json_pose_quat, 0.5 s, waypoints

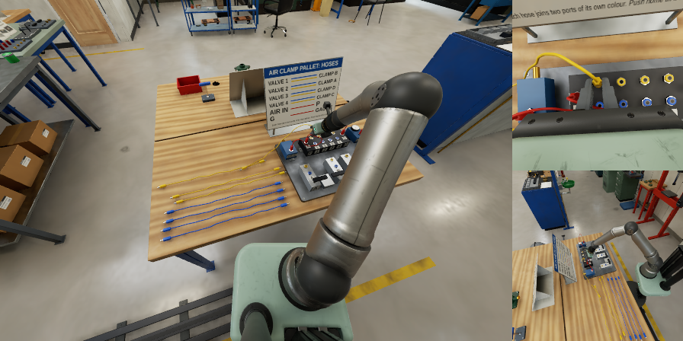R 668 -148 101, 50 16 -85, 29 -96 -1, 13. Base. Head 0 55. Camera 5 150 712, 58 0 -82, 0 -100 0
{"arm": {"position": [0.668, -0.148, 0.101], "rotation": [0.044, -0.951, -0.141, -0.272], "gripper": 0.013}, "base": [0.000, 0.000, 0.000], "head": [0.001, 0.958]}

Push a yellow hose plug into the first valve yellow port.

{"arm": {"position": [0.668, -0.148, 0.088], "gripper": 0.000}}
